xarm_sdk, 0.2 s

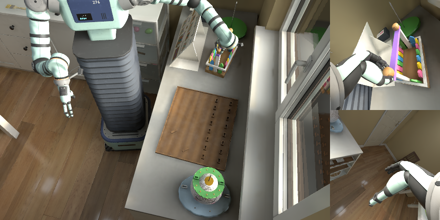R 456 -100 365, 0 0 -100, 100 0 0, 81, tips 13 -10 103, 18 89 104, 3 90 105. L 24 653 209, 0 0 -100, 98 21 0, 23, tips 12 -21 104, 18 -57 105, 3 -56 105. Base. Camera 1137 318 1405, -52 0 -85, 5 100 -3
right.set_servo_cartesian([455.7, -100.0, 364.7, -179.9, 0.1, 90.0])
right.set_gripper_position(850)
right.move_thumb(12.7, -10.4, 103.3)
right.move_index(17.8, 89.0, 104.3)
right.move_middle(3.4, 89.6, 105.3)
left.set_servo_cartesian([24.3, 652.8, 209.2, -180.0, 0.2, 101.9])
left.set_gripper_position(246)
left.move_thumb(11.9, -20.8, 104.2)
left.move_index(17.5, -57.3, 105.5)
left.move_middle(3.0, -56.2, 105.3)
base.move(0.0, 0.0, 0.0)

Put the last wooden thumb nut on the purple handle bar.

right.set_servo_cartesian([455.8, -99.8, 364.8, -180.0, 0.1, 90.0])
right.move_thumb(12.6, -10.3, 103.3)
left.set_servo_cartesian([24.6, 652.8, 209.1, -180.1, -0.2, 85.9])
left.set_gripper_position(92)
left.move_thumb(11.9, -22.8, 104.2)
left.move_index(17.5, -54.3, 105.5)
left.move_middle(4.0, -55.2, 105.3)
base.move(0.1, 0.0, 0.0)
